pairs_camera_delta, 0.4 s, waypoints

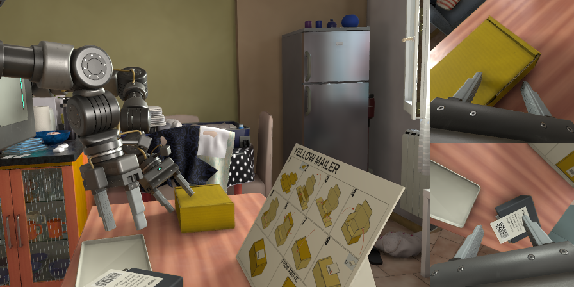R -167 146 798, 25 96 10, 79 -14 -59, 75. L -103 165 1270, 65 76 -7, -63 48 -62, 75. Base. Camera 420, -4 -99 -15

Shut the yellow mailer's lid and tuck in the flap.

R: position x=-18 y=+42 z=-39 rotation rx=-7.6 ry=-8.7 rz=-3.4 | L: position x=+0 y=+1 z=+0 rotation rx=-0.2 ry=+0.3 rz=+0.8 grip=-1 | base forward=+0 left=+0 turn_left=+0.0
